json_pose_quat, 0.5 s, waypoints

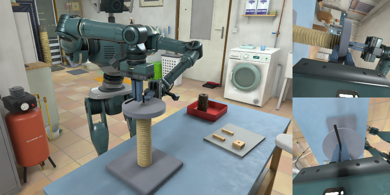R 601 -148 320, 1 1 -100, -92 -39 -1, 5. L 556 -82 273, 65 -76 0, 0 0 100, 18. Base. Camera 1215 -468 587, -81 46 -36, 50 86 -1
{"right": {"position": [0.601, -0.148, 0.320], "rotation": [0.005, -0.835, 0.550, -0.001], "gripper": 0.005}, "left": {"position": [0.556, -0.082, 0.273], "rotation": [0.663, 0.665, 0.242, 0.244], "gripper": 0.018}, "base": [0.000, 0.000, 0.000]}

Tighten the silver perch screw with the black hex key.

{"right": {"position": [0.579, -0.149, 0.320], "rotation": [0.004, -0.600, 0.800, -0.006], "gripper": 0.000}, "left": {"gripper": 0.000}}
